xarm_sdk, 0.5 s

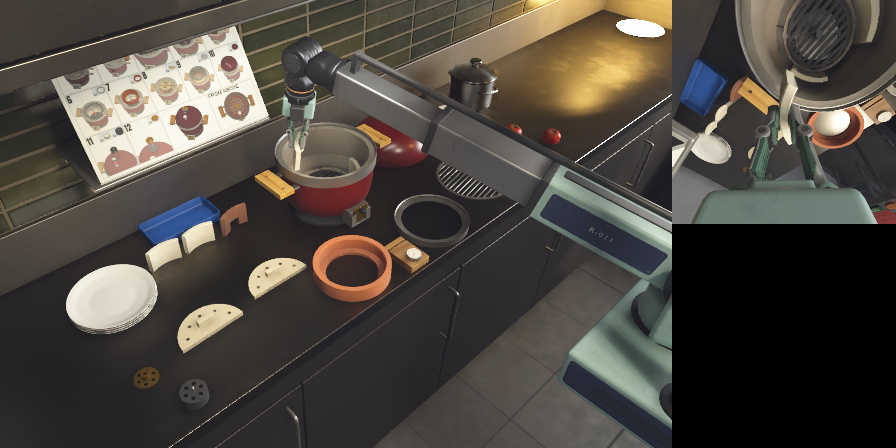R 912 230 264, 12 2 -99, -72 -69 -10, 13. Base. Camera -45 955 1028, 56 -50 -65, -67 -75 0
arm.set_servo_cartesian([912.0, 229.8, 264.0, -174.0, -4.1, -46.6])
arm.set_gripper_position(112)
base.move(0.0, 0.0, 0.0)

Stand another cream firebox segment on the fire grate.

arm.set_servo_cartesian([978.0, 190.6, 195.3, -178.4, 0.2, -30.6])
arm.set_gripper_position(0)
base.move(-0.1, 0.0, 0.0)
